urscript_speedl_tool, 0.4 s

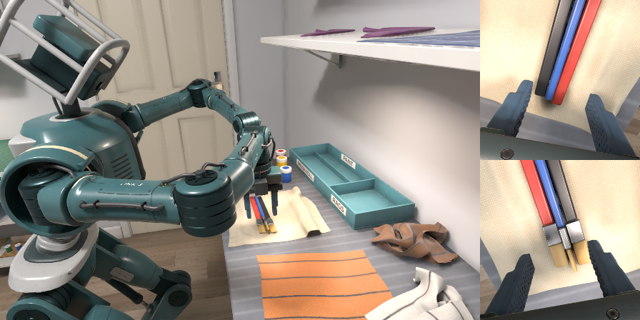R 26 448 701, 2 100 4, 100 -3 6, 58. L 8 451 831, 3 100 -2, -98 3 -21, 57. Base. Camera 498, -3 39 92, 100 7 0

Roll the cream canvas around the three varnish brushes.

speedl(in_tool([-0.019, -0.036, -0.002, -0.19, 0.21, 0.63]), a=5) # right
rq_move(121) # right
speedl(in_tool([-0.013, 0.033, -0.002, 0.21, 0.21, -0.61]), a=5) # left
rq_move(128) # left
set_base([0.000, 0.000, 0.000])
